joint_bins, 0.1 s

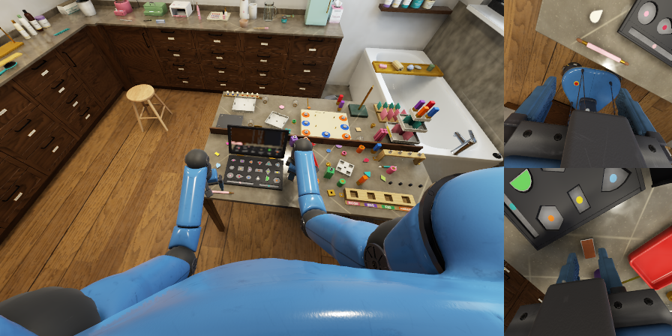R joints 11 17 79 0 -95 -65, 529 -303 47, 0 0 -100, 81 -59 -1, 32. L joints -15 11 101 0 -113 15, 481 105 132, 0 0 -100, 0 -100 0, 94. Torso joints 802. Base. Camera 99 -13 864, 53 -10 -84, -18 -98 0

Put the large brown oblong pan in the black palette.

128 128 122 128 133 128 88 128 128 128 128 128 128 255 128 128 128 128
